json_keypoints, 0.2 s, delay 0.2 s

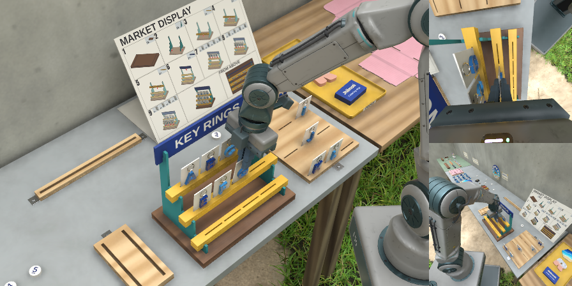R 420 -190 959, 12 -1 -99, -63 77 -9, 3. Base. Camera 516 672 1895, -2 -70 -71, -100 3 0
{"arm": {"points": [406.2, -188.0, 1078.1, 427.7, -198.6, 959.9, 413.0, -180.8, 957.9]}, "base": [0.0, 0.0, 0.000]}

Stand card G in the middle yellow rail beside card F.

{"arm": {"points": [425.2, -184.0, 1073.2, 435.1, -196.1, 953.8, 422.3, -180.5, 952.8]}, "base": [-0.1, 0.0, 0.000]}
